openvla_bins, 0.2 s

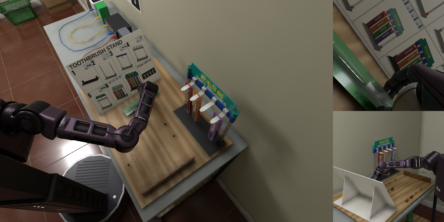R -116 -85 1045, 18 38 91, -67 -63 40, 18, tips 13 24 104, 20 55 105, 5 55 105, -8 33 50, -18 33 45. Base. Camera 893, -4 -51 -86

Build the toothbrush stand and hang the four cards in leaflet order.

128 126 124 128 128 128 11 127 123 131 128 130 128 128 130 129 128 128 127 128 129 127 128 128 128
